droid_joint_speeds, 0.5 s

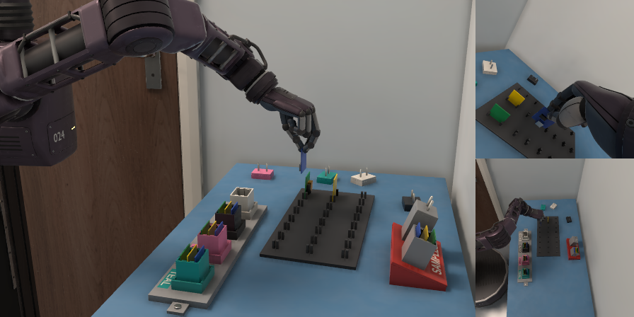R joints 116 15 -117 99 63 -71 102, 575 1 130, 18 -3 -98, 97 -17 18, 0, tips 13 37 103, 19 45 105, 5 44 104, -8 34 50, -18 33 45. Torso joints 500. Base. Camera 583 -953 400, -13 95 -29, 99 13 -2

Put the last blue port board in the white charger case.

[0.34, 0.15, -0.31, 0.84, -0.14, -0.02, 0.62, 1.00, 0.000, 0.000, 0.000, 0.000, 0.000, 0.000, 0.000, 0.000, 0.000, 0.000, 0.001, -0.003, -0.001, 0.002, -0.004, -0.001, 0.000, 0.000, 0.000]
